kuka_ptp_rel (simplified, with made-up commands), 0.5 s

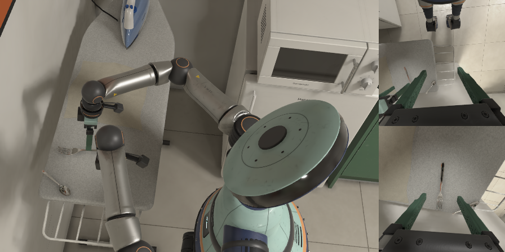R joints 95 46 -87 81 -91 90 -153, 542 -274 984, 14 3 -99, -15 99 1, 80. L joints 118 2 -87 72 -64 102 -107, 410 -37 1124, 0 0 -100, 0 100 0, 80. Torso joints 322. Camera 236 572 2326, -1 -57 -82, -99 -8 7

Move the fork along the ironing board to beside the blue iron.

R: PTP_REL {A1 -3.03, A2 1.90, A3 -0.64, A4 3.54, A5 -3.17, A6 -4.91, A7 1.59}
R: GRIP(38.5)
